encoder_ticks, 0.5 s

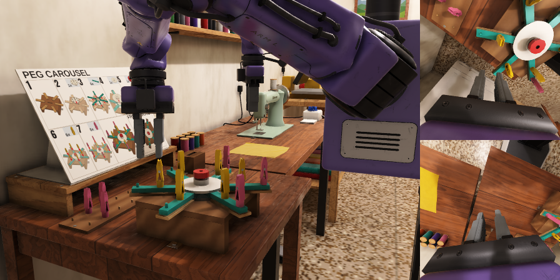R joints 136 72 59 129 -34 -113 64, 380 -261 216, 0 0 -100, -45 89 0, 24. L joints 128 47 56 113 77 106 -42, 440 217 182, -9 16 -98, -90 -43 1, 24. Torso joints 675. Base. Camera 69 793 346, 38 -90 -21, -92 -39 -1
3595,2868,2723,3518,1656,765,2775,24,3508,2579,2684,3331,2929,3252,1567,24,675,0,0,2048

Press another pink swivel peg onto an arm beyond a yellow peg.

3595,2868,2723,3518,1656,765,2775,24,3335,2456,2715,3074,2965,3081,1299,24,675,0,0,2048
